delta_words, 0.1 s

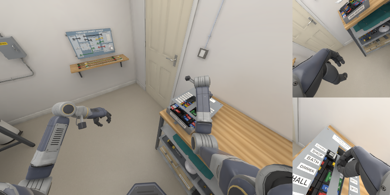R 374 494 496, 0 100 -1, 84 1 54, 5, tips 15 42 123, 22 62 127, 3 62 125, -10 40 66, -22 39 59. L -263 535 340, 0 100 0, -75 0 -66, 29, tips 15 -25 125, 24 -69 126, 6 -69 125, -10 -41 66, -21 -39 59. Base. Head -3 43. Camera 673, 0 68 73, 100 0 0

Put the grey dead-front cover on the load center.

R left 1 up 2 away 18 tipaway 0 close 5t503525488i498485496m502488494r500500500l500500500 L right 0 tipaway 0 open 1t500501500i500500500m500500500l500500500 B500500500
